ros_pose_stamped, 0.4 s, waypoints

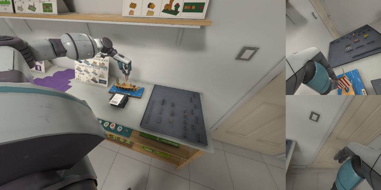R 648 -246 496, 0 0 -100, 100 0 0, 119, tips 21 -14 152, 30 130 154, 6 130 155. L 552 671 211, 5 -8 -100, -72 69 -9, 0, tips 22 -48 153, 25 -67 155, 9 -55 82. Base. Head 48 44. Camera 175 61 639, 49 53 -69, 74 -68 0
right_pose: {position: {x: 0.6481, y: -0.2462, z: 0.4962}, orientation: {x: -0.707, y: -0.707, z: -0.001, w: 0.001}}
right_gripper: {position: 0.1190}
right_thumb: {thumb_x: 0.0213, thumb_y: -0.0136, thumb_z: 0.1519}
right_index: {index_x: 0.0300, index_y: 0.1296, index_z: 0.1536}
right_middle: {middle_x: 0.0057, middle_y: 0.1303, middle_z: 0.1545}
left_pose: {position: {x: 0.5524, y: 0.6710, z: 0.2106}, orientation: {x: -0.391, y: 0.919, z: -0.046, w: 0.008}}
left_gripper: {position: 0.0000}
left_thumb: {thumb_x: 0.0215, thumb_y: -0.0480, thumb_z: 0.1527}
left_index: {index_x: 0.0247, index_y: -0.0668, index_z: 0.1549}
left_middle: {middle_x: 0.0089, middle_y: -0.0546, middle_z: 0.0817}
base: {forward: 0.0000, left: 0.0000, turn_left: 0.000}
head: {pan: 0.829, tilt: 0.767}

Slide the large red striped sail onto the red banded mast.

left_pose: {position: {x: 0.5447, y: 0.7153, z: 0.2088}, orientation: {x: -0.396, y: 0.917, z: -0.042, w: 0.007}}
left_gripper: {position: 0.0006}
left_thumb: {thumb_x: 0.0225, thumb_y: -0.0535, thumb_z: 0.1511}
left_index: {index_x: 0.0261, index_y: -0.0619, index_z: 0.1534}
left_middle: {middle_x: 0.0089, middle_y: -0.0542, middle_z: 0.0824}
base: {forward: 0.0001, left: 0.0001, turn_left: 0.000}
